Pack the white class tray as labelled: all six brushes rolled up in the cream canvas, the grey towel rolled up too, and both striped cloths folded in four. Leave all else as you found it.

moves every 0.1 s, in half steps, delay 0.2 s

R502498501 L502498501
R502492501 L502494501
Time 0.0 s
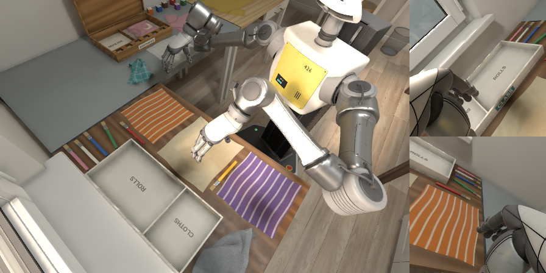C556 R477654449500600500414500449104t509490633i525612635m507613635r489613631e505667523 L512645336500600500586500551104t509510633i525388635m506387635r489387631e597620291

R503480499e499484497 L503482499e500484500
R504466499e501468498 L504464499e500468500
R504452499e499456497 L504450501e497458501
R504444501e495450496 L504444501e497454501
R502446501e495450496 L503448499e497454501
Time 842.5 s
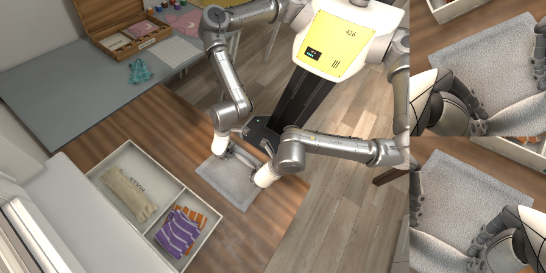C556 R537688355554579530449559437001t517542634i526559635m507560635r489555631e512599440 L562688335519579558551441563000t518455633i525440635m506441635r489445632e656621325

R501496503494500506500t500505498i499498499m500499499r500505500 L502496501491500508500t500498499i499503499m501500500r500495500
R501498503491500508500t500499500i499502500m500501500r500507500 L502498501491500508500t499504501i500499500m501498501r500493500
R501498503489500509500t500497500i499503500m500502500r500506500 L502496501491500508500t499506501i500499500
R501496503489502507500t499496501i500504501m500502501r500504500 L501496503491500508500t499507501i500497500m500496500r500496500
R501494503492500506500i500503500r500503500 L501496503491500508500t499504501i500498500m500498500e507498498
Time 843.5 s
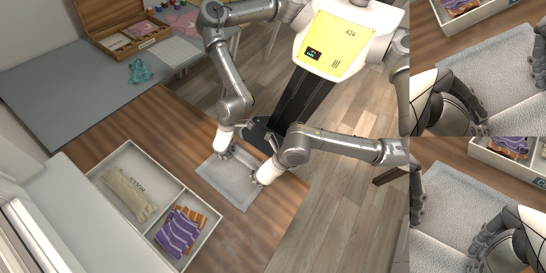C556 R537687355545587519443545431011t516537634i525564635m507564635r489565631e510597444 L561687334511587548557455569011t516463634i525436635m507436635r489435632e661621323

R501490503501500498500t500499500i500501500m500501500r500501500 L502490501501500498500t500501500i500499500m500499500r500499500
R501490503t499496500i500504500m500504500r500504500 L502490501t499504500i500496500m500496500r500496500
R502490501t500499500i500501500m500501500r500501500 L501490503t500501500i500499500m500499500r500499500
R503488503497500503500t499496500i500504500m500504500r500504500 L503488503499500502500t499504500i500496500m500496500r500496500
R504488506494500506500t500499500i500501500m500501500r500501500 L504486506494500504500t500501500i500499500m500499500r500499500
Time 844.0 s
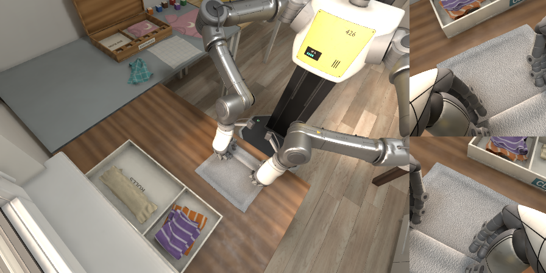C556 R537685354546587519444545431020t516532635i525569635m507569635r489570631e510596445 L561685334511587548556455569019t516467634i525432635m507432635r489431632e661620323

R508488509488500511500t499496500i500504500m500504500r500504500 L508486509488500511500t499504500i500496500m500496500r500496500
R509486511485500514500t500499500i500501500m500501500r500501500 L509488511483500513500t500501500i500499500m500499500r500499500
R512486514481500515500t499496500i500504500m500504500r500504500 L512488514480500517500t499504500i500496500m500496500r500496500
R513490517478500516500t500499500i500501500m500501500r500501500 L514490515479502519500t500501500i500499500m500499500r500499500
R513494517478500516500t499496499i500504500m500504500r500504500 L513492517480502517500t499504500i500496500m500496500r500496500
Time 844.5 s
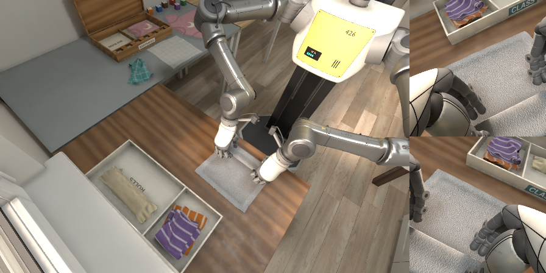C556 R538682356538592511440533427027t515529635i525572635m507572635r489573631e507595450 L562682335504592539560467573026t515471634i525428635m507428635r489427632e667620322

R512494514480500517500t500499500i500501500m500501500r500501500e491522522 L512494516480500517500t500501500i500499500m500499500r500499500
R512498514482500515500t499496500i500504500m500504500r500503500e493524517 L512496516482500515500t499504500i500496500m500496500r500497500
R514500515483500513500t500498500i500502500m500501500r500501500e494530517 L512500514483500513500t500501500i500499500m500499500r500500499
R513502517483500513500t499495500i500505500m500504500r500504500e494534517 L512502514483500513500t499504500i500496500m500497500r500496500
R512502516483500513500t500499500i500501500m500501500r500501500 L514502515485500514500t500501500i500499500m499500500r500499500e518522504
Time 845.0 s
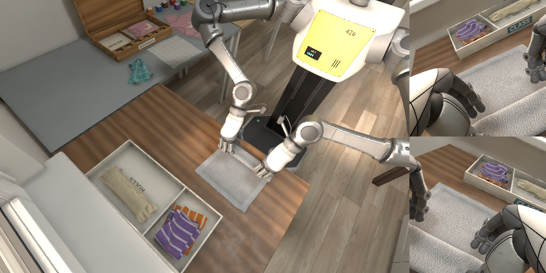C556 R540681359523597493437509423036t514525634i525577635m507577635r488577631e504601458 L565681338489597521564491577035t514475634i525424635m507424635r488423632e674625322

R512506516483500513500t499496500i500503500m500504500r500504500 L514504515485500514500t499504500i500497500m500496500r500496500
R514506515483500513500t500499500i500501500m500501500r500501500 L513504517483500513500t500501500i499500500m500499500r500499500
R515508518485500514500t499496500i500504500m500504500r500505500 L513508519483500513500t499504500i500497500m500496500r500496500
R514508515486500512500t499496500i500505500m500505500r500505500 L512508516486500512500t499506500i500494500m500494500r500494500
R510506509i500504500 L509506511491500508500
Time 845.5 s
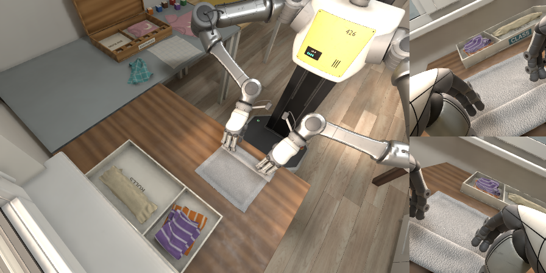C556 R543682362510597477437489423043t514521634i525580635m507580635r488581631e504610462 L568682341476597505563511577041t514478634i524421636m507421635r488420631e679633323

R504502506497500501500
R501500503t500499500
hold
R502500501499500502500t500502500i500498500m500498500r500498500 Lt500497500i500502500m500502500r500502500
R503506503494500504500t500504500i500499500m500499500r500497500 L503504503494500504500t501494500m500501500r500503500
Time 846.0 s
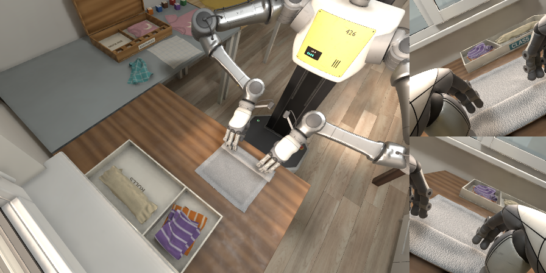C556 R544683363506596472437482424052t513517634i525585635m507585635r488586631e504613463 L569683343472596500563518576053t513484635i525415636m507415636r488414631e680636324

R506512506489500507500t501509499i500496500m500498500r500495500 L506512506491500510500t501490498i500504499m500502499r500505500
R506514508488500511500t500502500i500498500m500497500r500498500 L508516509488500511500t500497500i500503500m500503500r500502500
R506514508488500511500t500502500i500495500m500495500r500496500 L508516509488500511500t500499500i500501500m500501500r500504500
R506516508488500511500t500501500i500495500m500495500r500496500e505530504 L506516508488500511500t500494499i500504500m500502500r500504500
R506516508489500509500t501504500i500495500m500495500r500495500e506526502 L506514508489502509500t500499500i500502500m500502500r500503500
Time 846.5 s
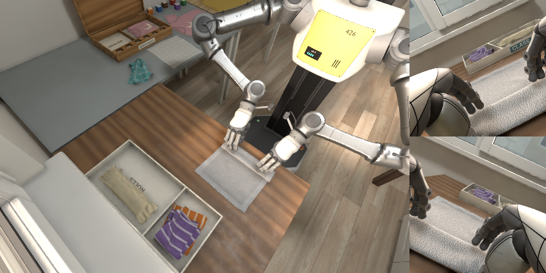C556 R545686364500594465439472426043t514523634i525582635m507582635r488582631e505620465 L569685344466594493561527574042t514476634i525419635m506418635r488419631e682642327

R505512504495500503500t500502500i500499500m500499500r500495500 L504512506497500503500t500499500i500505500m500505500r500503500
R502508501504500495500t500508498i500496499m500498499r500495500 L502510501506500496500t500499501i500504500m500505500r500504500
R499506497509500492500t500501500i500497500m500497500r500498500 L499508497509500492500i500504500m500505500
R498506499508500494500t500501500i500499500m500499500r500498500 L499506497508500494500t501497500i500504500m500505500r500504500
R500504500503500499500t500507499i500497500m500498500r500498500 L500502500503500499500t500499500i500501500m500502500
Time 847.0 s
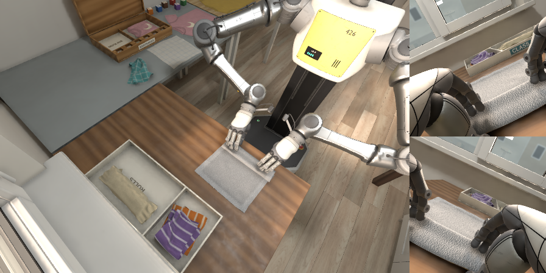C556 R545689365498592462439469427031t515528633i525575635m507577635r488574631e505623465 L570689344464593491561531573033t515473634i525425635m506423635r488425631e683644328

R500500500494500504500t501517496i499491498m500495499r500497500 L500500500494500504500t500494499i500503500r500504500e498500499
R500500500491500508500t501519494i499489497m499494498r500497500 L500500500489500507500t501487497i499506499m500503499r500504500e499506504
R500500500491500508500t501514496i499491498m499494499r500496500 L500500500489500507500t502481494i499510497m500505498
R500500500491500508500t499508498i500495499m500495499 L500500500491500508500t501482494i499510497m500506498r500503500
R500500500489500507500t499505499i500496499r500497500 L500500500491500508500t500489496m500505499
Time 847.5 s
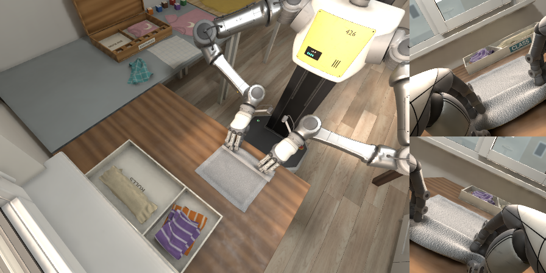C556 R545690364496592460440466427007t518544629i524565633m506571634r489570631e506625465 L570690344462592488560534572018t516463632i524431635m506427635r489430631e683645329

R501500498489500507500t499506498i500495499m500496499r500497500 L500500500491500510500t499494498i500504499r500502500
R499500497491500510500t499507498i499494499m500496499r500496500 L498500499491500510500t499494498i500505499m500503500r500502500
R498500499491500510500t499507498 L499500497491500508500t499493498i500506499r500503500
R500500500489500507500t500508497i499493498m500496499r500498500 L501502498491500508500t499493498m500503500
R500500500489500509500t500508497m500495499r500498500e505514497 L500500500489500509500t500492498i499507498r500502500
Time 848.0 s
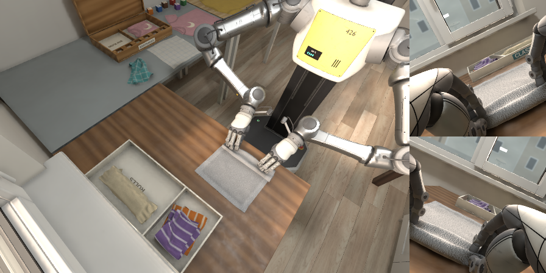C556 R544690363490587452443455431003t518546630i524564634m506567634r489565631e507630466 L569690343455587481557544569003t518454630i524436633m506433634r489433631e685649331

R500502500488500511500t500508497i499492497 L499500502486500510500t500491497i499508497m500503499r500502500
R500502500486500510500t500509497 L502502501488500511500t500491497m500503499r500502500
R502502501486500510500t500509497m500495499r500499500 L502502501488500511500t500491497i499509497m500504499r500502500e504512508
R502500501486500510500t500509497 L502500501486500512500t500491496
R502500501486500510500t500509497i500491497r500499500 L500500500486500512500t500491496
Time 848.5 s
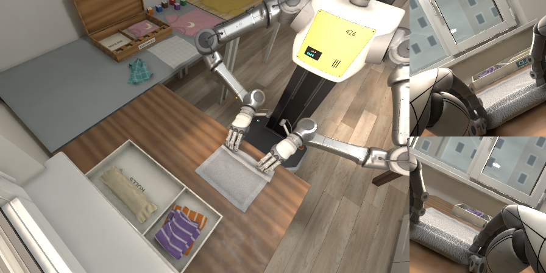C556 R544690363482580443447443437002t518546630i524564634m507566634r489563632e509635466 L568690342448581472553556564001t518452630i525436634m507435634r489437631e686653333

R499500502488500511500t500509497i500490497m499495498r500498500 L499502502488500511500t500491496i498510497r500501500
R501500503488500511500t500510497m499494498e506512494 L501500503489500509500t500491497
Rt500510496 L502500501492500506500t500491497r500501500
R502500501t500510496i498490497 Lt500490496i499510497m500504499r500501500
Rt500511496i498489497m500493497r500499500 Lt500490496i499511497r500502500
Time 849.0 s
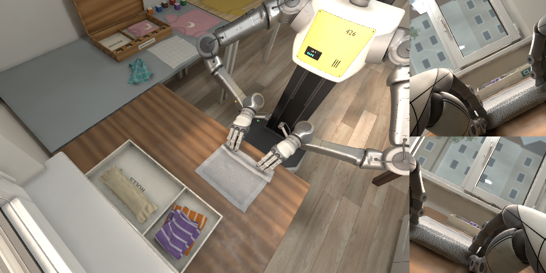C556 R543690363475571434454431444002t518547631i525564635m506566635r489561632e510639466 L568690342441571463547568556000t518453631i524436635m507436634r489438631e687657335

Rt500511496 L501498503t500489496
Rt500512495i499489496r500498500 Lt500489495i499511496m499504498
Rt500512495i499488496 Lt500488495i499511496m499505498r500501500
Rt500512495m500493497 Lt500488495r500501500
Rt500512495 Lt500488495i498511496
Rt501513495 L501498503t500488495
Rt501513495r500498499 Lt500488495
Rt501513495 Lt500488495
Rt501513495 Lt500488495
R500494500506500496500t501513495 L500494500506500496500t500488495
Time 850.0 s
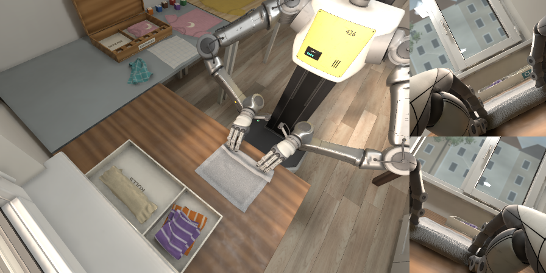C556 R543691362475571434454431444002t518546632i525563635m506565635r489559632e510639466 L568690342441571462547569556000t518453631i525437635m506437634r489440632e686657335

R499486497514500488500t501513495 L499486497516500488500t500488495e492476485
R497480497521500481500t501513495 L497480497523500482500t500488495e490464478
R497478497523500480500t501513495 L495478496523500480500t501488495e487462477
R497478495525500481500t501513495 L496478494523500480500t501487495e487460477
R496478492525500481500t501514495 L496478494523500480500t501487495e484458478
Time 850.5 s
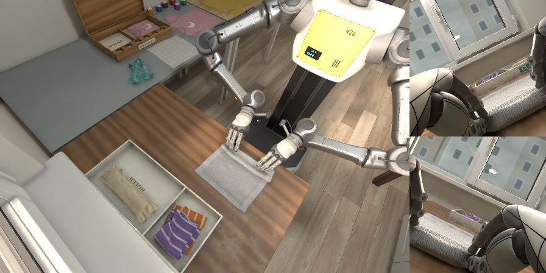C556 R543688362484582445446446436002t518546632i525563635m507564635r489558631e507631466 L567688342449582474554554565000t518453631i525437635m506437634r489441632e685651332

R494480494523500480500t501514495 L496480494523500480500t501487495r500501500e482456477
R494482494523500482500t501514494m500493497 L494482494523500480500t501487495i498511496
R492482491523500482500t501514494m500492497 L494482492523500480500t501487495
R494482492523500480500t501514494i498488495r500499500 L494484492523500480500t501487495
R492484491523500480500t501514494e495438482 L492484491523500480500t501487495
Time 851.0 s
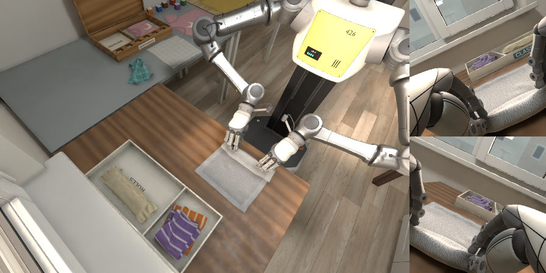C556 R542684360500593464439472426002t518546632i525563635m507564635r489558631e504618464 L566684340466594493561528574000t518453632i525437635m506438634r489441632e681640326

R490484491523500482500t501515494i498488496e499438479 L493484489523500480500t501486494
R489484488525500483500t501515494 L492484487523500480500t501486494i498512496m500505499
R490484486525500481500t501515494 L488484486523500480500t501486494
R488484486523500480500t501516494 L486486485523500480500t501486494r500501500
R486486485523500480500t501516494 L487486483521498481500t501485494m500505498
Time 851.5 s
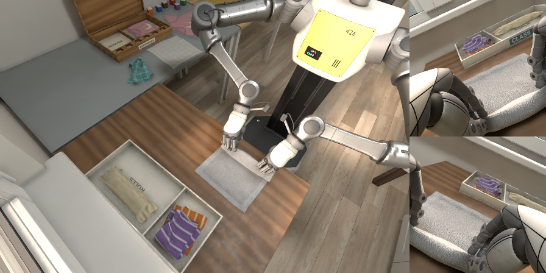C556 R540681358518597486436501423002t518545633i525562635m507563635r489557631e504603458 L564681338484597515564499577000t518454632i524438635m506438635r489442632e675627322

R486490485523500482500t501516494 L487488483521498481500t501485494i499512496e466460495
R487492483519500485500t501516493i498488495r500499500 L487492483520500483500t501485494e463464498
R487494483517500487500t501516493 L486496485518500485500t501484493r500501500
R487498483516500488500t501517493 L487498483515500486500t501484493
R486500485514500488500t501517494 L487500483512500489500t501484493
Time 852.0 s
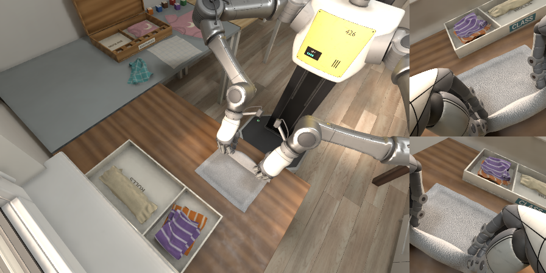C556 R536679354534594505439526425002t518544633i525561635m507563635r489557631e507592451 L561679334499594534561473574000t518454633i525439635m506439635r489443632e666618321

R487502483514500490500t501517494e517494466 L487500483511500491500t501484493
R485502482511500491500t501517493e519498462 L487502483512500489500t501484493
R487504483511500491500t501517493m499492498e519506462 L487504483512500489500t501484493
R486506485511500491500t501517493e519514462 L487506483511500491500t501484493
R487506487513500492500t501517493m499492497 L488506486511500491500t501484493
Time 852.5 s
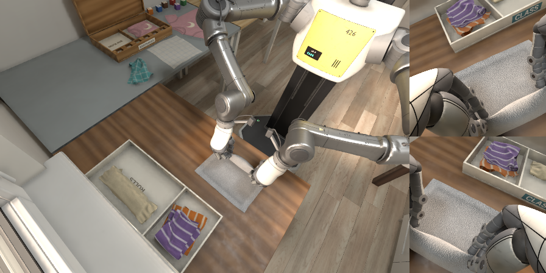C556 R532680349544588517442542430002t518545633i525562635m507563635r489556631e511590442 L557679329509588546558458570000t518454633i525439635m506439634r489443632e658615323

R490506486511500491500t502517493i498487496r500499500 L490508486509500490500t501483493
R490510486511500491500t502518493 L490510486509500490500t501483493
R491514489511500491500t502518493 L491512489511500491500t501483493m500505498
R493512489511500491500t502519492m500492497 L490512491511500491500t501483493
R494510494508500494500t502519492r500499500 L494510492507500492500t501483493
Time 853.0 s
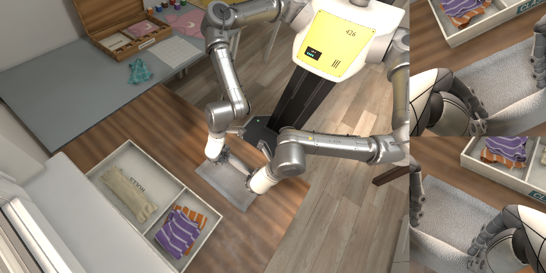C556 R529682345552581526447555435002t517543634i525561636m506562636r489556631e516596434 L554682325517581555554445564000t518454633i525439635m506439634r489443632e649616326

Rt502519492 Lt501483493
Rt502520492 Lt501483493
R501496503t502520492 Lt501483493
Rt502520492i498487495 Lt501483493
Rt502520492 Lt501483493
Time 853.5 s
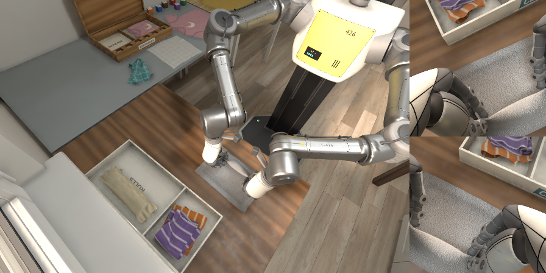C556 R529684344554579529449558437001t517543634i525561636m507561636r489555631e518598431 L553684324520579558551441562000t518455633i525439635m506439634r489443632e645617328

R499500497503500499500t502520492 L499502497502500501500t501483493
R496502494503500497500t502520492 L494504494503500499500t501483493i497512495
R494506492503500497500t502520492 L492504491503498497500t501483493
R494506492503500499500t502520492 L494504494503500497500t501483493
R495504496503500499500t502520492 L497504497503500499500t501483493
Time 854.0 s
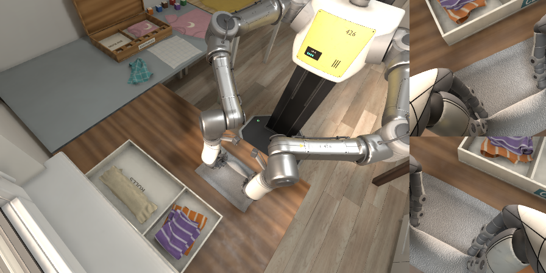C556 R527685343555577531450561438001t517543634i525560636m507561636r489555631e520601429 L552685323521578560550439562000t518455633i525439635m506439634r489443632e642617330

R499504497t502520492 L499504497t501483493
R500504500t502520492 L498504499t501483493
R500504500t502520492 L500504500t501483493
R499504502t502520492 L502502501t501483493
Rt502520492 L502500501t501483493
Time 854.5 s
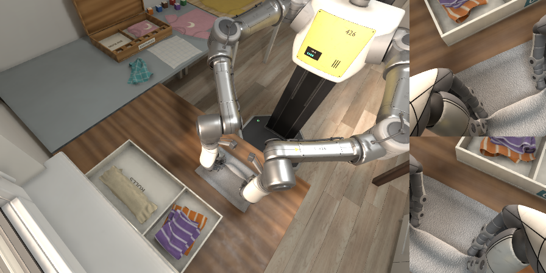C556 R526686342556576532450562439001t517543634i525560636m507561636r489555631e522603427 L551686322521577561550438561000t518455633i524439635m506439634r489443632e639618331

Rt502520492 Lt501483493
Rt502520492 Lt501483493
Rt502520492 Lt501483493
Rt502520492 Lt501483493
Rt502520492 Lt501483493
R503496503t502520492 Lt501483493
Rt502520492 Lt501483493
Rt502520492 Lt501483493
Rt502520492 Lt501483493
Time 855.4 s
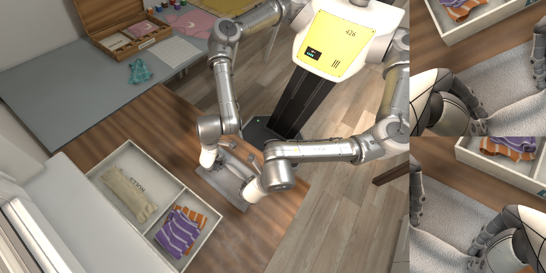C556 R526687342556577532450562439001t517543634i525560636m507561636r489555631e522603427 L551687321521577560550438561000t518455633i524439635m506439634r489443632e639618331

Rt502520492 Lt501483493
R501498503499500502500t502520492 Lt501483493
R501498503494500506500t502520492 L501498503492500506500t501483493
R501496503486500510500t502520492i498488495e487486515 L501496503486500510500t501483493
R501494503486500512500t501514495i499491497m500494498r500502500 L503494503486500512500t501488496i499509497m500504499r500499500e525498487
R503494503486500512500t500504499i500497499m500498499r500505500 L503494503487500513500t499499499i500503499m500501500r500496500
R503494503488500511500t499496500i500502499m500501499r500508500 L503496503489500509500t499506501i500499500m500498501r500494500
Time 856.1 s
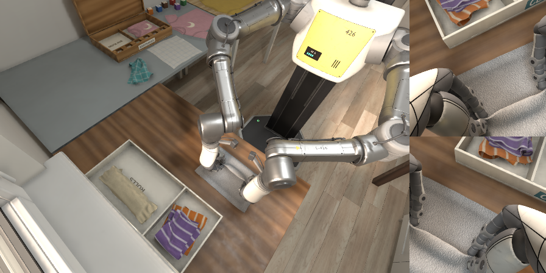C556 R526687342552581527447555436001t517543634i525560636m507561636r489555631e519599430 L550687321517582555553445565000t518454633i524439635m506439634r489443632e644618329

R501496503489500507500i500501499m500500499r500505500 L504498501491500508500t499507501
R502496501492500504500t499494500i500504500m500503499r500505500 L501496503494500506500t498508501i500496500m500496500r500495500
R501496503495500503500i500502501m500502500 L502494501t499504501i500498500m500498500r500498500
R501494503t499496500i500504500m500504500r500505500 L502494501t499504500i500496500m500496500r500496500
R501492503500500500500i500502500r500503500 L499492502t500501500i500498500m500498500r500498500
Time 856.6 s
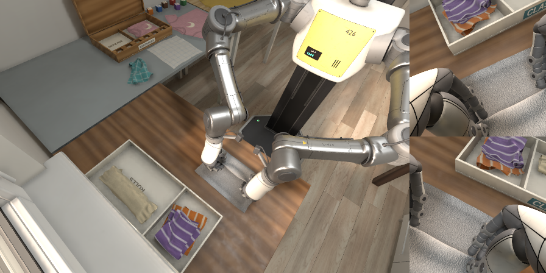C556 R526686341545587519443545431009t516538634i525563635m507563635r489563631e516597434 L550686321511587548557455569010t516463634i525437635m506436635r489436632e649618327

R502490501503500499500t499496500i500505500m500505500r500505500 L499492502t499504500i500495500m500496500r500495500
R502490501t500498500i500502500m500502500r500502500 L502490501t500501500i500499500m500499500r500499500
R502490501t499496500i500504500m500504500r500504500 L502488501501500498500t499504500i500496500m500496500r500496500
R501488503t500498500i500502500m500502500r500502500 L501486503t500501500i500499500m500499500r500499500
R503484505494500504500t499495500i500505500m500505500r500505500 L503486505496500505500t499504500i500496500m500496500r500496500
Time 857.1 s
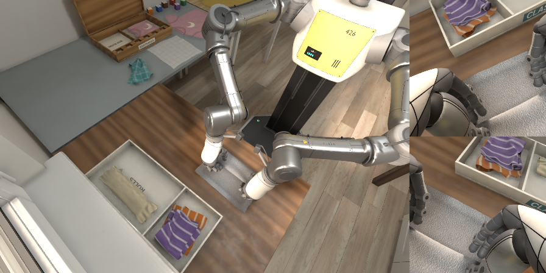C556 R526685341546587520443545431019t516533634i525568635m507568635r489569631e516596434 L550684321511587548557455569018t516466634i525432635m506432635r489432632e648617327

R506482508488500511500t500498500i500502500m500502500r500502500 L508484509488500511500t500501500i500499500m500499500r500499500
R512482514482500517500t499496500i500504500m500504500r500504500 L515482513480500517500t499504500i500496500m500496500r500496500
R515482519476500522500t500498500i500502500m500502500r500501500e480478536 L517482518474500521500t500501500i500499500m500499500r500499500
R516484522472500520500t499495500i500505500m500505500r500504500e479488539 L517486520474500523500t499504500i500496500m500496500r500496500
R519490521473500519500t500498500i500502500m500501500r500502500 L516490522476500522500t500501500i500499500m500499500r500499500e541514490
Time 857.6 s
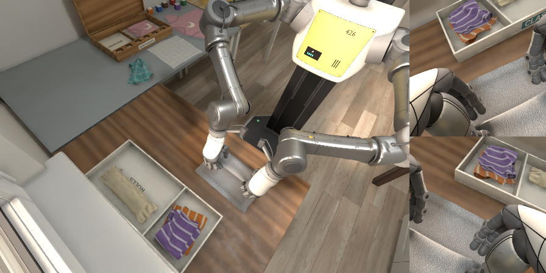C556 R527681342537592510440532427029t515528634i525573635m507574635r489574631e512590441 L552681322503592538560468573027t515470634i525428635m506428635r489427632e657616323

R517498520477500518500t499496500i500504500m500504500r500504500 L517496520479500519500t499504500i500496500m500496500r500496500
R515498518481500515500t500498500i500501500m500502500r500502500 L513498519482500517500t500501500i500499500m500499500r500499500
R515502519481500513500t499495500i500504500m500505500r500505500 L515502518482500515500t499504500i500496500m500496500r500496500
R515502519483500513500t500498500i500501500m500501500r500502500 L517502520483500513500t500501500i500499500m500499500r500499500
R515504519483500513500t499496500i500504500m500504500r500504500 L517502520486500512500t499504500i500496500m500496500r500496500
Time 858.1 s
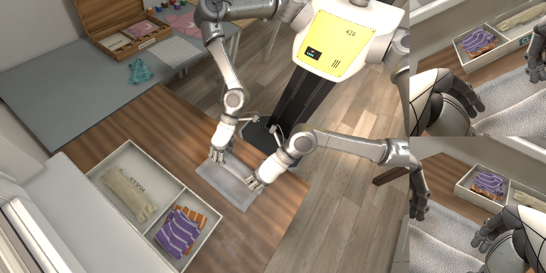C556 R530679346520597489437505423038t514524634i525578635m507578635r489579631e507595451 L555679326486597517563496577033t515474634i525424635m506424635r489424632e668622322

R515504519486500512500t500499500i500502500m500501500r500501500 L517502518486500512500t500501500i500499500m500499500r500499500
R515506519486500512500t499496500i500504500m500504500r500504500 L517506520486502512500t499504500i500496500m500496500r500496500
R515506518486500510500e497528510 L515506519488502511500t499506500i500495500m500494500r500495500
R511506512e499516504 L511504512494500506500i500495500m500495500e510514503
hold
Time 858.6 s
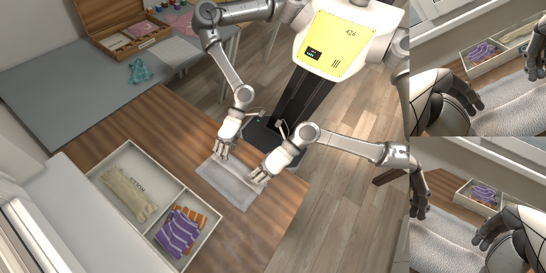C556 R534680351509596475437485424048t513519634i525583635m507583635r488584631e505604457 L558680331474597503563514576042t514478634i525420635m506419635r489419632e674630323

R501498503500500500500
L501502503500500500500
hold
hold
R503506503494500504500 L503506503494500504500
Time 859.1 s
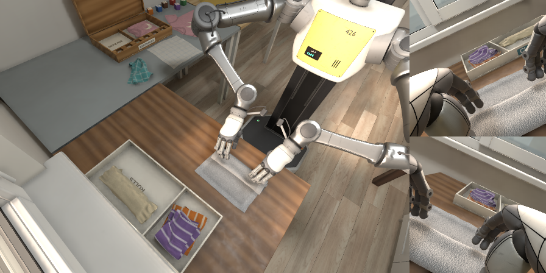C556 R535681352507596473437483424051t513517634i525584635m507584635r488585631e505605457 L559681331472596501563517576051t513482634i525416635m506416635r488416632e674630323

R504516506491500510500t500501500m499499500r500499500 L504514506489500509500i500501500m500501500
R506520506488500511500 L506520508488500511500
R506520506486500510500i500499500m500499500 L506520506488500511500t500499500r500501500
R506520508486500510500 L506520506488500511500
R504518508489500509500t500501500i500498500m500499500r500498500 L506518506489500509500t500498500i500502500m500502500r500502500
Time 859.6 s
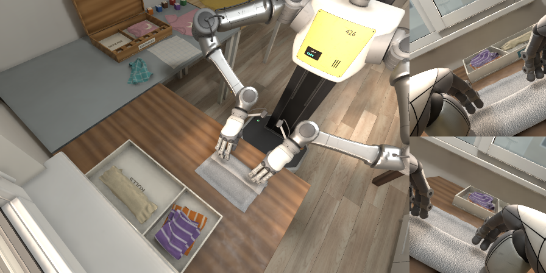C556 R535684352500594465439472426049t513518634i525584635m506584635r488584631e505613459 L560684332466594493561528574050t513482634i525417635m506416635r488416632e677637325

R503516503497500503500t500503500 L503516505497500503500t500496500m500501500
R502512501506500496500t501509499i499496499m500498499r500497500 L501514503506500496500t501491498i500505499m500503499r500503500e492494498
R500512500509500490500t500502500i500498500m500497500 L500510500509500492500t500498500i500502500m500502500
R498510499509500492500t500503500i500498500m500499500r500495500e502486488 L499508497509500492500t500496500i500502500m500502500r500505500
R499504497t500508499i500495500m500497500r500494500 L498506499t500502501i500500501r500502500
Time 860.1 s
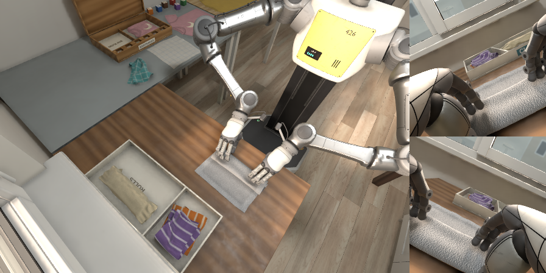C556 R536689353500593464439472426040t514524634i525580635m506581635r489581631e505617459 L560689333465593492561529574040t514476633i525421635m506419635r489419632e677639326

R501500498497500501500t500501500i500498500m500498500r500498500 L500500500499500502500t500498500i500504500m500504500r500503499
R500500500495500503500t500500501i500497500m500496500r500498500 L500500500495500503500t500497500i500502500m500501500r500505499
R498498499496500505500t500503500i500498500m500499500r500496500 L499500497495500503500t501491498i500505499m500502499r500505500
R499498497496500505500t501513497i499493498m500497499 L499500497496500505500t501484496i499508498m500504499r500504500
R501500498495500503500t502521494i499488498m500494499r500496500 L501500498496500505500t502480495i499511498m500506499r500503500
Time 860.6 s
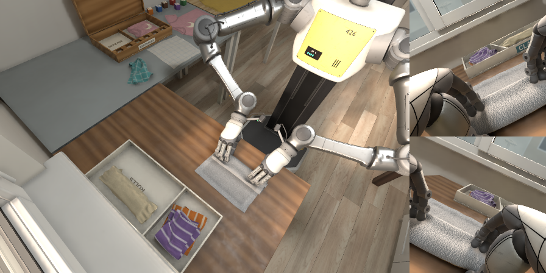C556 R535690352499593464439471426034t515527634i525576635m506578635r489576631e506617459 L559690332465593492561529574033t515472634i525424635m506422635r489425631e676640326

R498500499495500503500t501517495i499490498 L500500500494500504500t501485496m500505499r500503500
R498498499494500504500t500511497i500493499m500495499r500497500 L498500499494500504500t500490497i500507498m500506499r500504500
R498500499494502504500t499507498i500494498m500496499r500496500 L499500497494500504500t499493498i500506498m500505499r500505500
R498500499494500504500t499507498r500496500 L501500498494500504500t499494499m500505500
R498498499494500506500t499507498i499493499m500497500 L501500498494500504500t499494498i499506499r500503500
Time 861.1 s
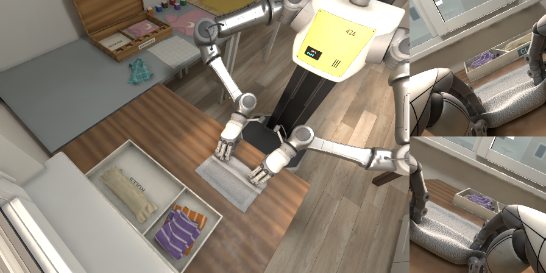C556 R534690351496591459440465428009t518544630i524567634m506571633r489571631e506620459 L559690331461591488560535572008t518455630i524434633m506429634r489429632e677642328

R500498500494500506500t499507498m500497500r500497500 L499500497494500504500t499493498i499507499m500505499r500503500
R501500498494500504500t500508498i499492498m500496500 L499500497494500506500t500492498r500503500
R498500499494500504500t500509497i499491497m500496499r500497500 L498500499494500506500t500491497i499507498m500505499r500503500
R498500499492500506500t500510497m500496499r500497500 L500500500494500504500t500491497i499508498m500505499r500503500
R498500499492500506500t500510497i499490497m500496499 L501500498494500504500t500491497r500503499
